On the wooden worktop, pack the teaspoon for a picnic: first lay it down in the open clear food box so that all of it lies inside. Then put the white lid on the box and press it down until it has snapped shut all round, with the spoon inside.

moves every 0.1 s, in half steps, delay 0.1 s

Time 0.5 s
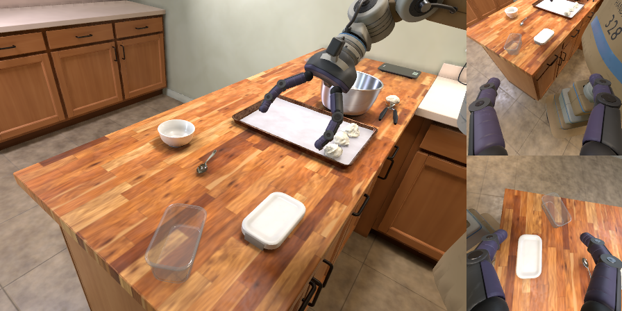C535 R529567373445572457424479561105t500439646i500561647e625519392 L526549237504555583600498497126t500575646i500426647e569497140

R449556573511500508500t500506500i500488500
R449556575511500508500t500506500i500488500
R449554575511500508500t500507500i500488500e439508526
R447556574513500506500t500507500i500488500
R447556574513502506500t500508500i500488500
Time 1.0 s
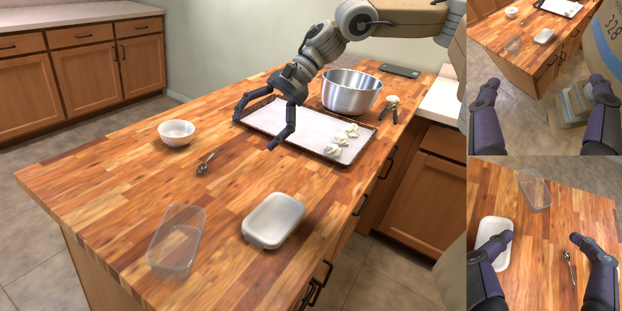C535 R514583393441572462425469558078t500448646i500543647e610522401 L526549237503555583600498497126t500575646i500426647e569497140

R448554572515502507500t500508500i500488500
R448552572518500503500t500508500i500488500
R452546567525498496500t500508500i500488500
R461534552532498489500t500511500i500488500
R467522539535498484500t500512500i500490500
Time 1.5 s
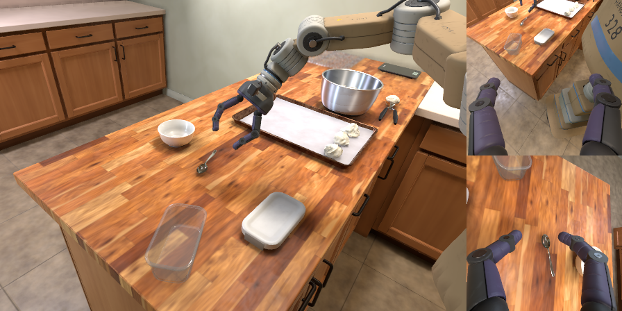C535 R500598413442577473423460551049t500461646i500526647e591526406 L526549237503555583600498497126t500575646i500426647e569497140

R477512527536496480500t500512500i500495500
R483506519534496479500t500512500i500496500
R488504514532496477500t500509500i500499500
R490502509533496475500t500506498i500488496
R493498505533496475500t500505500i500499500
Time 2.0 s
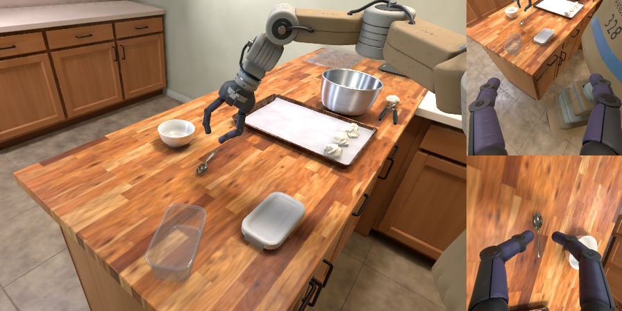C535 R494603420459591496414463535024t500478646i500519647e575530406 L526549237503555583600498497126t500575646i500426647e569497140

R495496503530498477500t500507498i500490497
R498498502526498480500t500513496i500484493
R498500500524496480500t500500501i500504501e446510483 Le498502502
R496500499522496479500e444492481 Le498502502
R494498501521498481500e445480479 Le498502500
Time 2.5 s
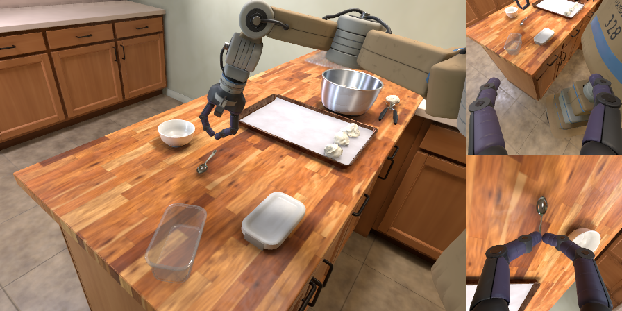C535 R493604421477596517406474524004t500486644i500508643e562536402 L526549237504555583600497497126t500575646i500426647e569497140

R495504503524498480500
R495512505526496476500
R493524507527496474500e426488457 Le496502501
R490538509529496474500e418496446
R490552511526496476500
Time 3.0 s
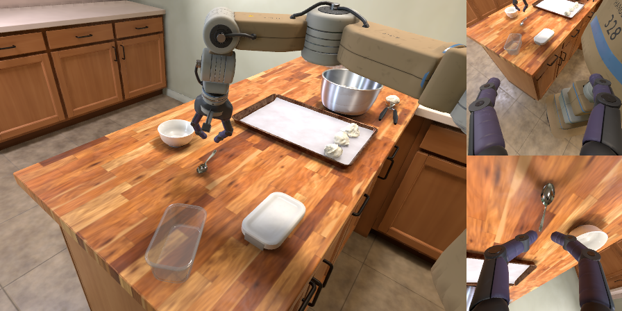C535 R491608424496592538402490516019t500482646i500517646e546532395 L526549237504555583600498497126t500575646i500426647e569498140

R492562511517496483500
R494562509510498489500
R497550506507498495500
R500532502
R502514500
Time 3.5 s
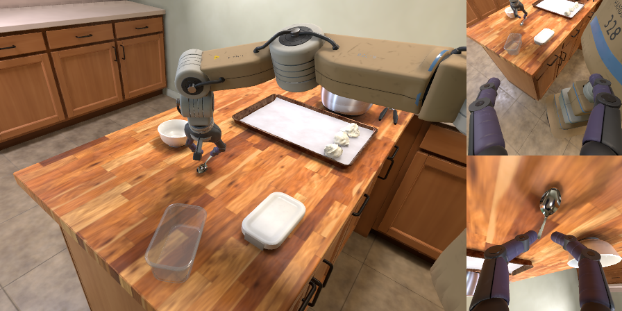C535 R488623427507587549401500513019t500482646i500517646e531540382 L526549237504555583600497497126t500575646i500426647e569498140

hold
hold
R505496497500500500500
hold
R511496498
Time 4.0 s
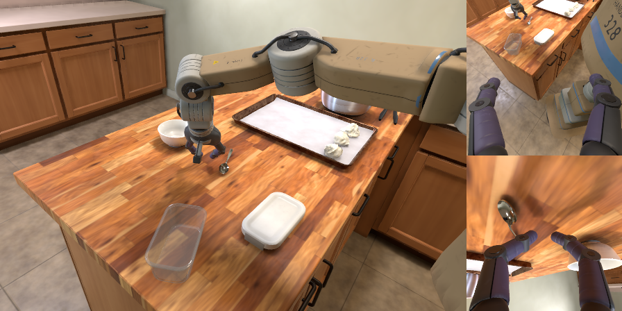C535 R488625427506587550401500513019t500482646i500517646e531541382 L526549237504555583600497497126t500575646i500426647e569498140

R530498501500504500500
R550498506500506500500
R558498507500506500500
R556498507500506500500
R544498505500506500500
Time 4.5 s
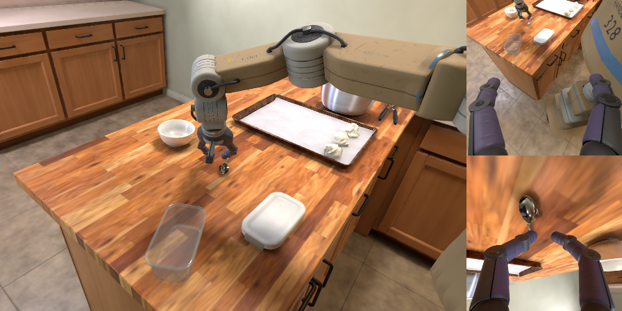C535 R498625429508586550401500517019t500482646i500517646e538540389 L526549237504555583600497497126t500575646i500426647e569498140

R528498501
R514496498
R506496499
hold
hold
hold
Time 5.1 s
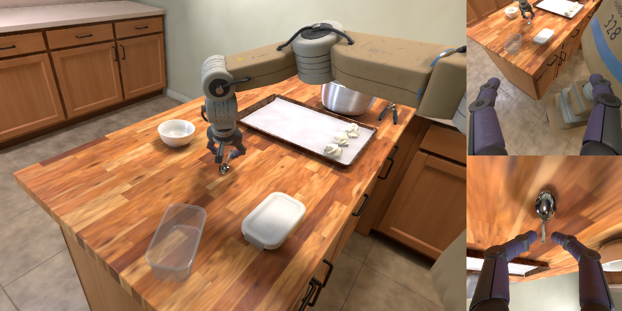C535 R503625430509587549402500519019t500482646i500517646e542539393 L526549237504555583600497497126t500575646i500426647e569498140

hold
R505494497
R505492497
R505494497
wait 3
R502498498
R502502500
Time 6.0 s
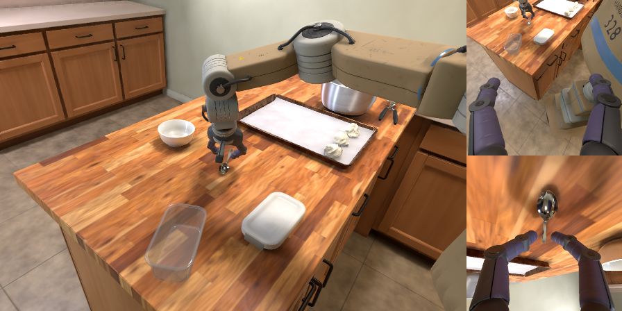C535 R503625430509587549402500519019t500482646i500517646e543539393 L526549237504555583600497497126t500575646i500426647e569498140

R502506500500498500500
R502506498
R500506498500498500500
R500506498
R502508498
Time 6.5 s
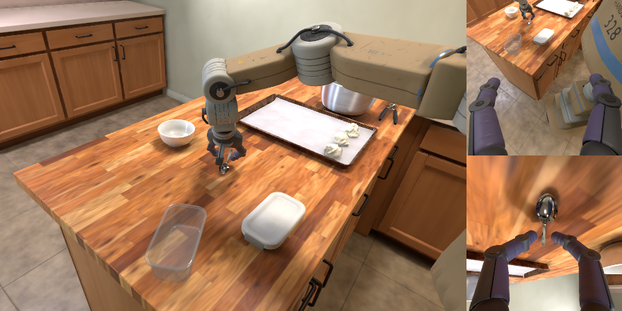C535 R503627430509587549402500518019t500482646i500517646e542540392 L526549237504555583600497497126t500575646i500426647e569498140

R504508499
R502506498
R502506498
R502506498
R504508499
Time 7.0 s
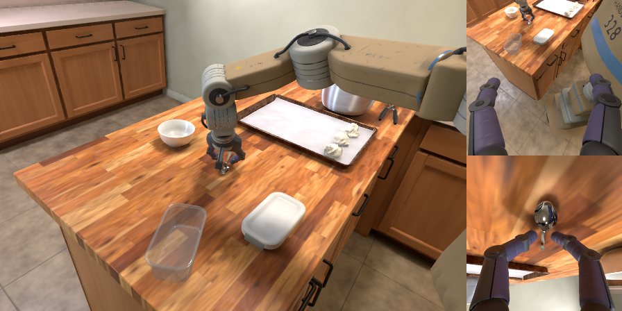C535 R503630430509587549402500517019t500482646i500517646e542542392 L526549237504555583600497497126t500575646i500426647e569498140

R504508499
R502496498
hold
Rt500499500
hold
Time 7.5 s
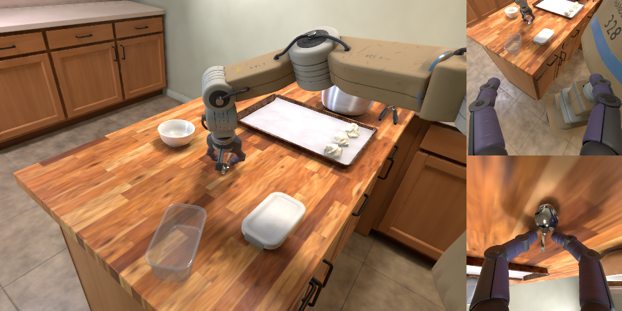C535 R503631430509587549402500517019t500482646i500518646e541542391 L526549237504555583600497497126t500575646i500426647e569498140

hold
hold
R502494498
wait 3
Rt500505500i500496500
hold
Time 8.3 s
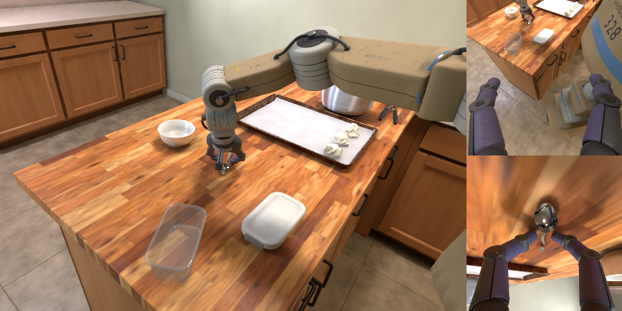C535 R503631430509587549402500517019t500482646i500518646e541542392 L526549237504555583600497497126t500575646i500426647e569498140

Ri500496500
Rt500505500i500495500
Rt500504500
Rt500504500i500495500
Rt500505500i500495500
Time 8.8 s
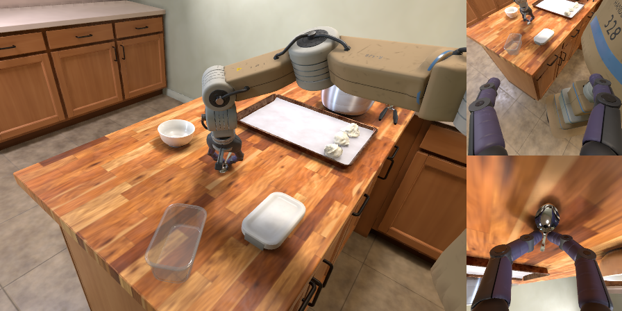C535 R503631430509587549402500517005t500490646i500512646e541542392 L526549237504555583600497497126t500575646i500426647e569498140

Ri500495500
Rt500501499i500498499
Rt500503498i500494497
R504492499
R504486499t500505498i500493497
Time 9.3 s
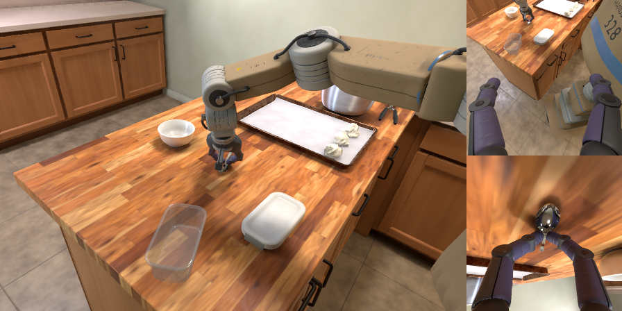C535 R503631430509587549402500517002t500491646i500510647e541542392 L526549237504555583600497497126t500575646i500426647e569498140

R503474496
R503462496
R502456498
R502460498
R502472498
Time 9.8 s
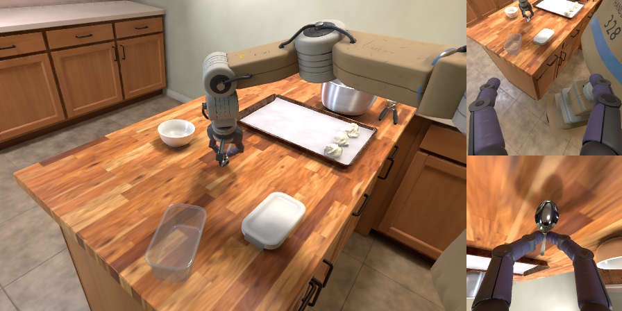C535 R503623430509587549402500517001t500491646i500509646e543539393 L526549237504555583600497497126t500575646i500426647e569498140

R502486498
hold
hold
R500470488498498500500e496484499
R496444475496498501500e498464500 Le498500500
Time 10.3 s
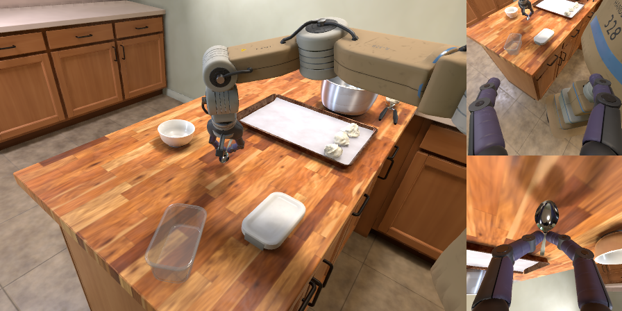C535 R503620430509587549402501517001t500491646i500509646e544538394 L526549237504555583600497497126t500575646i500426647e569498140

R491430456493496503500e491440492
R486430439490496500500e486428486 Le495500503
R484442426488496500500e483436479
R480456414486496502500e478446474
R478474409484494501500e476464474
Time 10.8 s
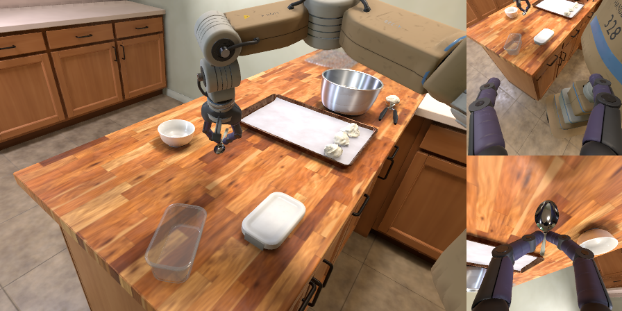C535 R498605415505591542401500513001t500491646i500509646e543523392 L526549237504555583600497497126t500575646i500426647e569498140

R477484405482494501500
R477492405482494501500
R474496400482492501500
R474496402482492501500
R475496405482492501500e467486464
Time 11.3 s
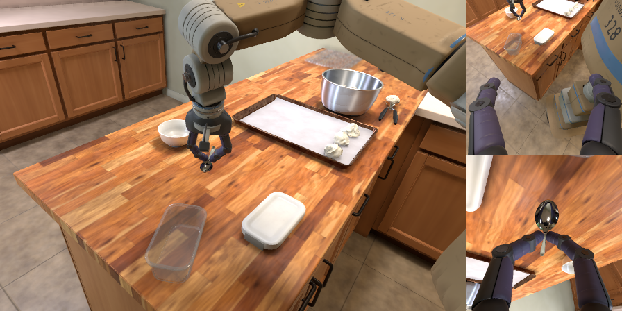C535 R491602389502596528400500507001t500491646i500509646e537517386 L526549237504555583600497497126t500575646i500426647e569498140

R476498403482494501500e468480460
R476498403482494501500
R476500403482492499500
R477500407482492499500
R479504418484494501500
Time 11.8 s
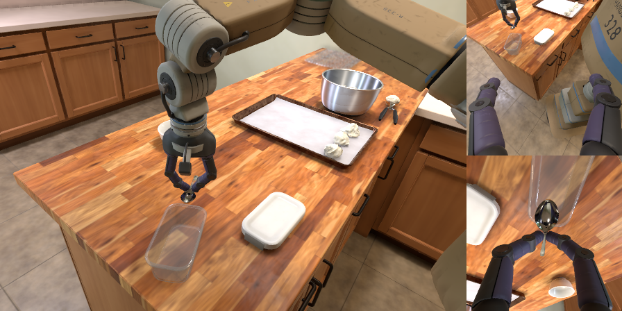C535 R484602363501599512400501500001t500491646i500509646e530514377 L526549237504555583600497497126t500575646i500426647e569498140

R483506432488496502500
R489506454492498501500
R495506469494498499500
R498504486
hold
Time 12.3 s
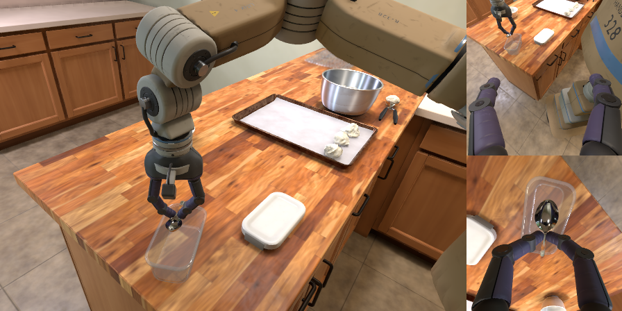C535 R480605349501600504400501497001t500491646i500509646e525516370 L526549237504555583600497497126t500575646i500426647e569498140

hold
hold
hold
hold
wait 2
R501520504
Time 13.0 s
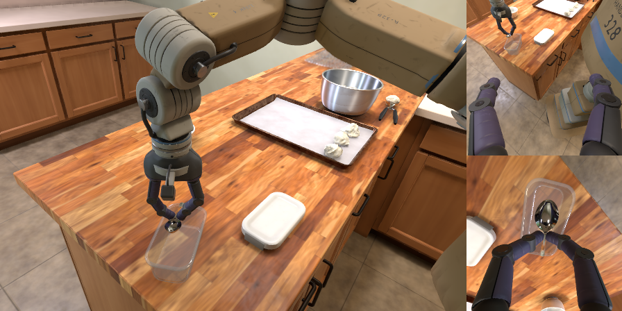C535 R480605349500600504400501497001t500491646i500509646e524516370 L526549237504555583600497497126t500575646i500426647e569498140

R501544506e491522494
R501554504500502502500e491526494
R502552502
R502542500
R502532498
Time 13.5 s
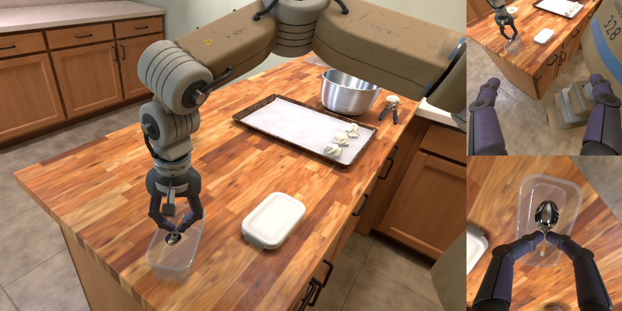C535 R479616350500600504400500498001t500491646i500509646e523522370 L526549237504555583600497497126t500575646i500426647e569498140

R502522498e494526497
R504516501e496526499
Re498514500
R502500498
hold
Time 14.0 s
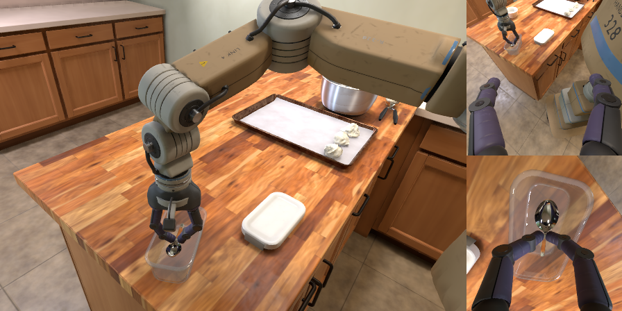C535 R479622350500600503400500498001t500491646i500509646e522527370 L526549237504555583600498497126t500575646i500426647e569498140

hold
Rt500503499i500495498
Rt500501500i500498500
Rt500499500i500501500
Rt500497500i500503500
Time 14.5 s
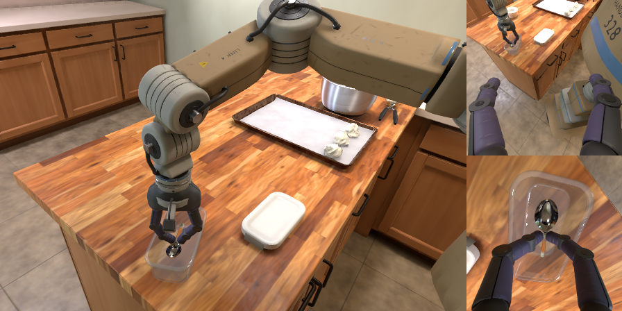C535 R479622349500600503400500498002t500491646i500510647e522527370 L526549237504555583600497497126t500575646i500426647e569498140

Rt500497500i500503500
Ri500503500
Rt500498500i500502500
hold
R504494501
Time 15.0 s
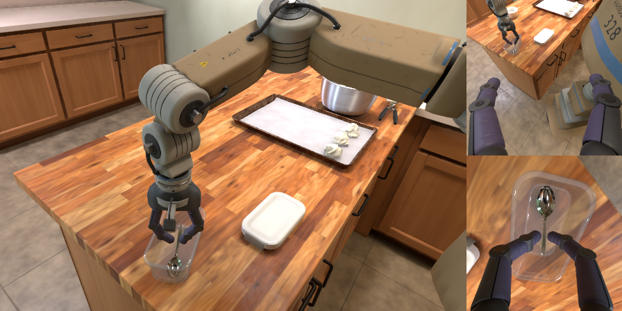C535 R479622350500600503400500498008t500487646i500512647e522527370 L526549237504555583600497497126t500575646i500426647e569498140

R504484501i500501500
R502470500
R502454498
R502442498
R504442499t500499500
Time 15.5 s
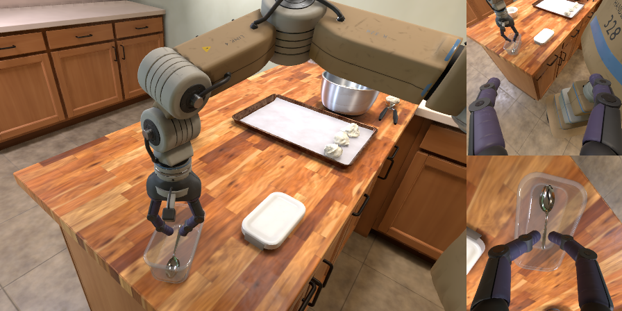C535 R479615350499600503400500498010t500487646i500513647e523524371 L526549237504555583600497497126t500575646i500426647e569498140

R504452501
R504472501
hold
hold
R502498498
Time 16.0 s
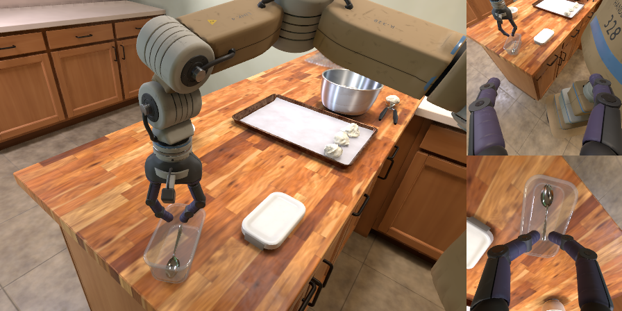C535 R479607350500600503400500498011t500486646i500513647e524520372 L526549237504555583600497497126t500575646i500426647e569498140

hold
hold
R521484510495506503500t500488500i500512500
R541472519489514506500t500476500i500524500e543488556
R560474528484520510500t500470500i500534500
R571482534482524509500t500463500i500539500
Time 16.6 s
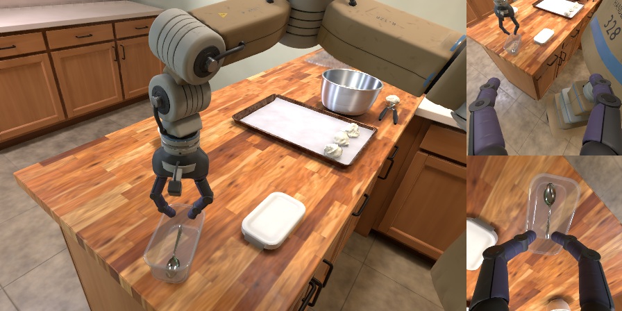C535 R483605352497600500400497503030t500475646i500522647e529518378 L526549237504555583600497497126t500575646i500426647e569498140

R575488537480526509500t500469500i500534500
R573492534480526509500t500479499i500522499
R572496532481526507500t500490499
R572496532479526507500
R572498532477524506500
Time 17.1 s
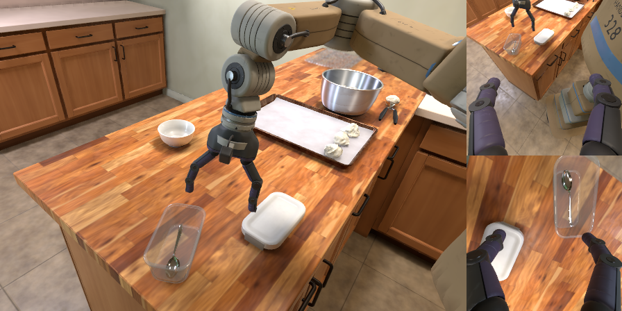C535 R502602361486598484404491527114t500434646i500565647e556527400 L526549237504555583600497497126t500575646i500426647e569498140

R572502530477524504500
R576510531477524504500
R574516530477524504500t500501500e620550499
R574530532477524502500e619526489
R570544532479522503500e608504483
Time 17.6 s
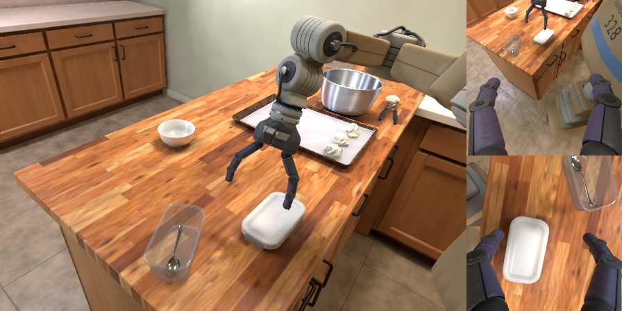C535 R521604369475591468414494550116t500433646i500566647e589543406 L526549237504555583600497497126t500575646i500426647e569498140

R551552525486514502500e574498484
R532552513490508500500e536504490
R517544505e511510496
R510530502
R506514501500502500500
